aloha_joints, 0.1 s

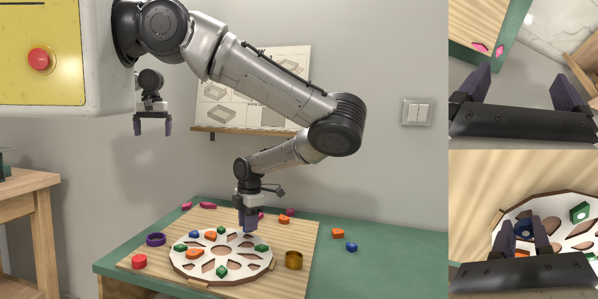R joints -4 66 -37 112 48 -66 -79, 291 -404 912, 0 0 -100, -88 -47 0, 29. L joints 73 7 -82 97 74 -98 88, 442 -76 1166, 0 0 -100, 0 100 0, 94. Torso joints 550. Base. Camera -552 -378 1290, 98 6 -18, 6 -100 1
[1.277, 0.115, -1.430, 1.690, 1.291, -1.706, 1.535, 1.00, -0.072, 1.149, -0.650, 1.961, 0.844, -1.154, -1.374, 0.30, 0.550, 0.000, 0.000, 0.000]

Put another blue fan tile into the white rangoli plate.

[1.277, 0.115, -1.430, 1.690, 1.291, -1.706, 1.536, 1.00, -0.075, 1.140, -0.657, 1.939, 0.836, -1.136, -1.390, 0.00, 0.550, 0.000, 0.000, 0.000]
